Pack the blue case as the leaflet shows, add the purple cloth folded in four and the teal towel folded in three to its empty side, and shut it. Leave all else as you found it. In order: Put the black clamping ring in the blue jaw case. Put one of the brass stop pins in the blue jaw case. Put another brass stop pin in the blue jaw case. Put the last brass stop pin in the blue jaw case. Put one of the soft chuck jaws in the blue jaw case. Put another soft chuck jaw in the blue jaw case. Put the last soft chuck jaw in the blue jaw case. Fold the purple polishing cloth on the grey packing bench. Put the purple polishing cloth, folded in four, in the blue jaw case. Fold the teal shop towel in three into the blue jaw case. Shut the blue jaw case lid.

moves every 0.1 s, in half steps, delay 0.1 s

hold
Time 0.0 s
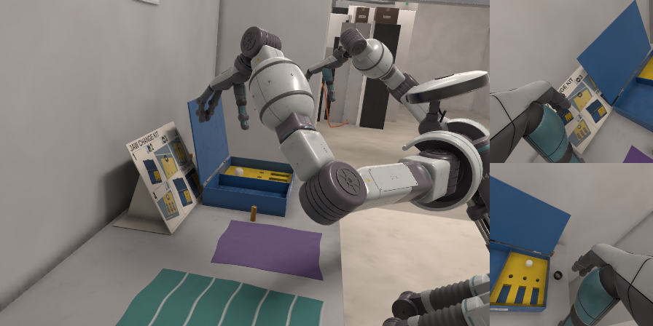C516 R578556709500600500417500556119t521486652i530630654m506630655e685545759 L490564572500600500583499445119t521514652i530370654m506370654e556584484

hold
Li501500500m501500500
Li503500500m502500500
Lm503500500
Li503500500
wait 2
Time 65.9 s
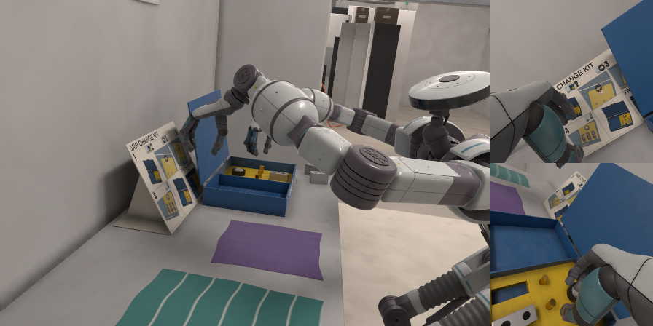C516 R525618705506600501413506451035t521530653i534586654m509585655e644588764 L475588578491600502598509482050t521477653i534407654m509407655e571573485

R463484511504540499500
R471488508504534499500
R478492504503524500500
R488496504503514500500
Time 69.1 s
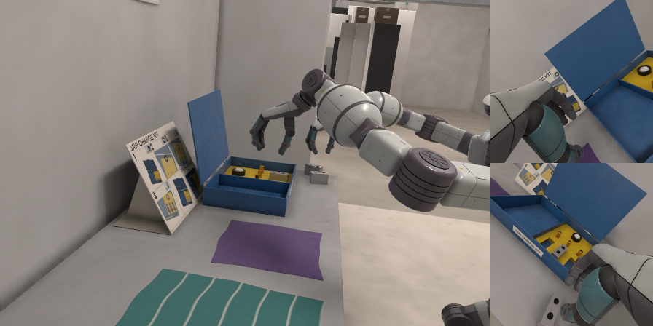C516 R593615717507600500400507496035t521530653i534586654m509585655e721587749 L528588597492600503593509465050t521477653i534407654m509407655e606573488

R502530499t500495500i500505500m500505500
R502548499t500492500i500508500m500508500
R500554500t500489500i500510500m500510500
R501546502t500489500i500511500m500511500
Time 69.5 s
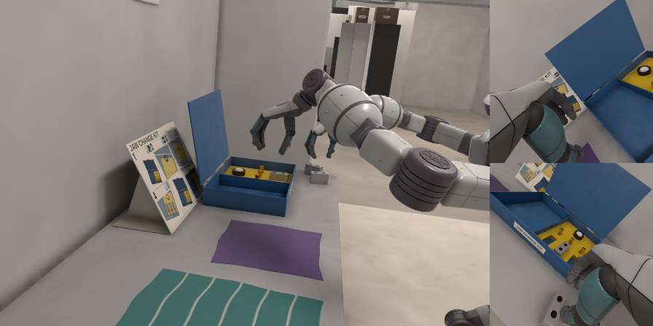C516 R593622716507600500400507496047t521525653i534592654m509592655e722588749 L528588597492600503593509465050t521477653i534407654m509407655e606573488

R501532502t500488500i500511500m500511500
R503516500t500488500i500511500m500511500
Rt500488500i500511500m500511500
Ri500508500m500509500
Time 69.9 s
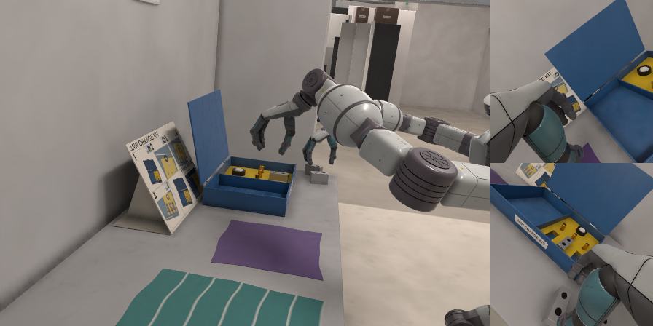C516 R594627716507600500400507496075t521510653i534606654m509605655e723590749 L528588597492600503593509465050t521477653i534407654m509407655e606573488

hold
hold
R500516500
R501534502
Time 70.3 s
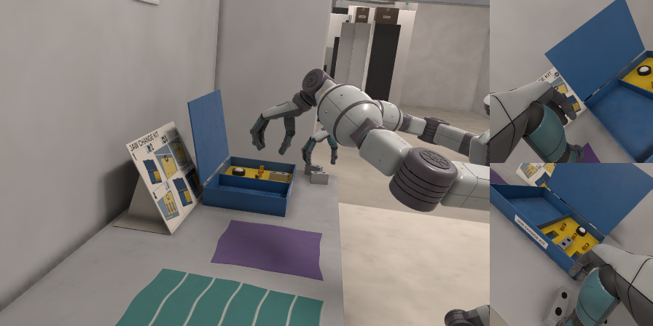C516 R594627716507600500400507496087t521504653i534612654m509612655e724590749 L528588597492600503593509465050t521477653i534407654m509407655e606573488

R501550502
R501552502
R502548499
R502538499
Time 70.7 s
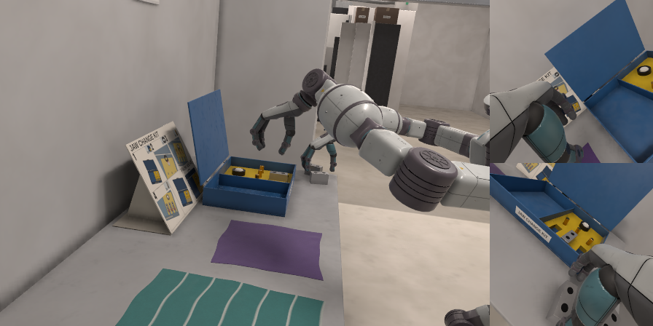C516 R594637717507600500400507496088t521504653i534612654m509612655e725591749 L528588597492600503593509465050t521477653i534407654m509407655e606573488

R500522500
hold
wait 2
Rt500504500i500495500m500497500
Rt500505500i500494500m500495500
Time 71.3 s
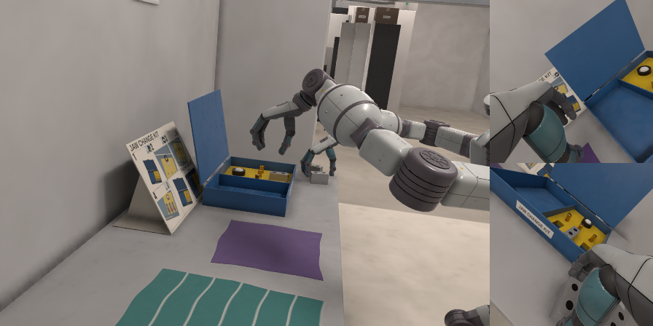C516 R594641717507600500400507496088t521504653i534612654m509612655e725593749 L528588597492600503593509465050t521477653i534407654m509407655e606573488

Rt500505500i500494500
Rt500505500i500494500m500495500
Rt500504500i500494500m500495500
Rt500499500i500494500m500495500
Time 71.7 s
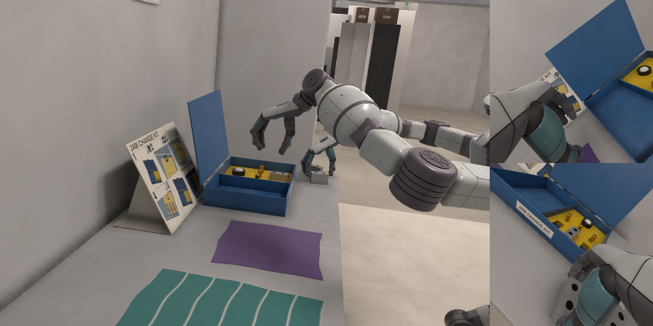C516 R594641717507600500400507496077t521509653i534605654m509607655e725593749 L528588597492600503593509465050t521477653i534407654m509407655e606573488

Ri499500500m500495500
Rm500495500
Rt500501500i499500500m500500499
Rt501511500i500494500m500496499
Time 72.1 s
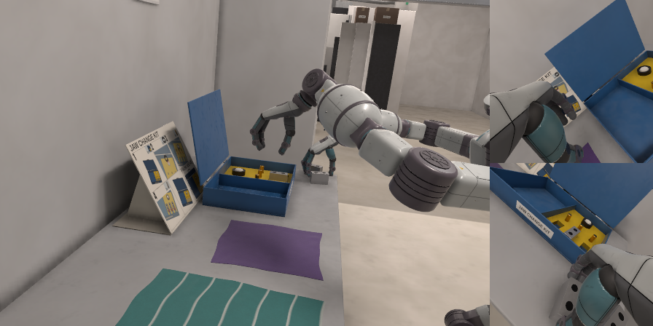C516 R594641717507600500400507496075t521507653i533603654m509602655e725593749 L528588597492600503593509465050t521477653i534407654m509407655e606573488

Rt501522499i500489500m500492498
Rt502528498i499486499m500487498
R500490500
R499472498t502528497i499485498m499486497e497490500
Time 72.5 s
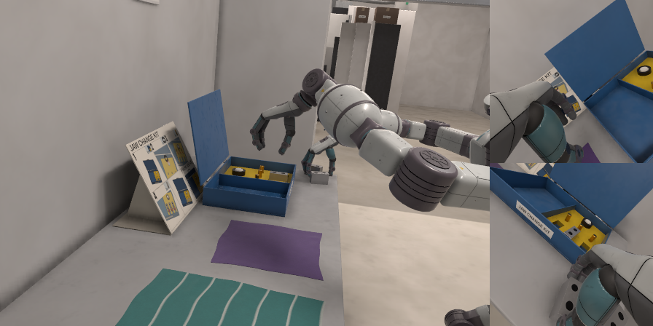C516 R594641717507600500400507496071t521510653i533601655m509601654e725593749 L528588597492600503593509465050t521477653i534407654m509407655e606573488

R499444498e498482501
R500416497
R494402492
R472398481500502500500
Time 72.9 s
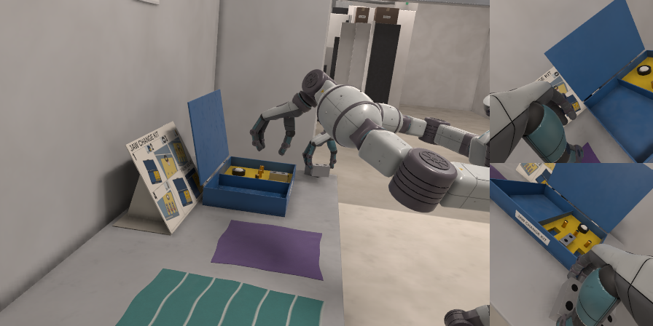C516 R594629716507600500400507496070t521510653i534601655m509601654e725590750 L528588597492600503593509465050t521477653i534407654m509407655e606573488

R450424463500506500500
R428456447500510500500
R414484435502512499500
R408494435502512499500e398492471
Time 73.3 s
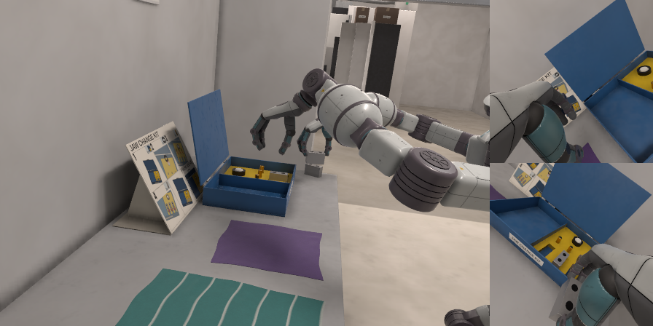C516 R583616709507600499400507501070t521510653i534601655m509601654e712588747 L528587597492600503593509465050t521477653i534407654m509407655e606573488

R408498435500512500500
R411496435501512502500
R413500434501512502500
R411498435501512502500
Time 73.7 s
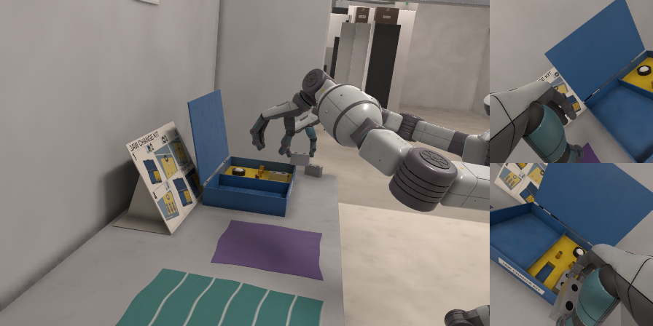C516 R565616696507600499401508509070t521510653i534601655m509601654e691587740 L528588597492600503593509465050t521477653i534407654m509407655e606572488

R412506437501512502500e409492449
R417516440501512502500e420494451
R439536454501508502500
R465560474501504502500
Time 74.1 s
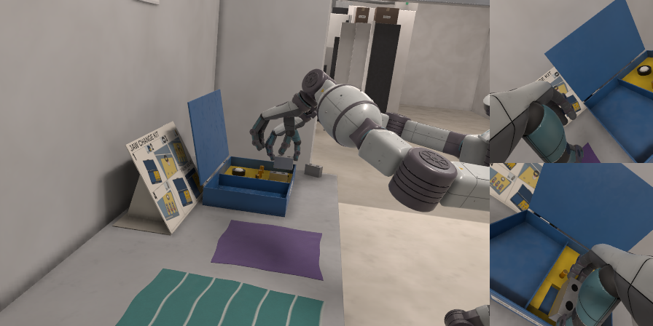C516 R547618683507600498402508517070t521510653i534601655m509601654e672586730 L528588597492600503593509465050t521477653i534407654m509407655e606573488

R487568493
R498554501
R502530503
R503512500
